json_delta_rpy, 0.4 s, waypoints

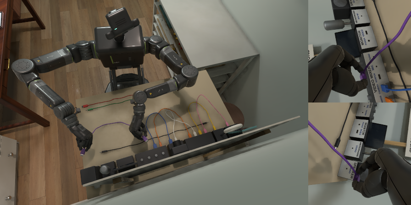R 666 -245 101, 73 -25 -63, 32 95 -1, 6, tips 14 33 124, 15 62 126, 6 45 63, -10 43 56, -22 42 50. L 649 68 103, 65 44 -62, -57 82 0, 7, tips 15 -31 124, 16 -61 126, 7 -45 63, -10 -43 56, -22 -42 51. Base. Camera 863 45 997, -42 12 -90, 15 99 6

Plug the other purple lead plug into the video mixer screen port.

{"right": {"position": {"x": 12.3, "y": 91.7, "z": -8.0}, "rotation": {"roll": -0.2, "pitch": -0.3, "yaw": 16.0}, "grip": 0.00, "thumb": {"thumb_x": 2.3, "thumb_y": 11.8, "thumb_z": -4.0}, "index": {"index_x": 2.0, "index_y": -12.0, "index_z": -4.0}, "middle": {"middle_x": -0.1, "middle_y": 0.1, "middle_z": 0.9}, "ring": {"ring_x": -0.1, "ring_y": 0.2, "ring_z": -0.3}, "little": {"little_x": 0.3, "little_y": 0.0, "little_z": 0.0}}, "left": {"position": {"x": 4.1, "y": 11.9, "z": -9.3}, "rotation": {"roll": 0.0, "pitch": -0.2, "yaw": -13.9}, "grip": 0.00, "thumb": {"thumb_x": 2.0, "thumb_y": -12.0, "thumb_z": -3.0}, "index": {"index_x": 2.0, "index_y": 13.0, "index_z": -4.0}, "middle": {"middle_x": 0.0, "middle_y": 0.0, "middle_z": -0.1}, "ring": {"ring_x": -0.1, "ring_y": -0.2, "ring_z": -0.1}, "little": {"little_x": 0.3, "little_y": 0.0, "little_z": -0.1}}, "base": {"forward": -0.1, "left": 0.2, "turn_left": 0.0}}
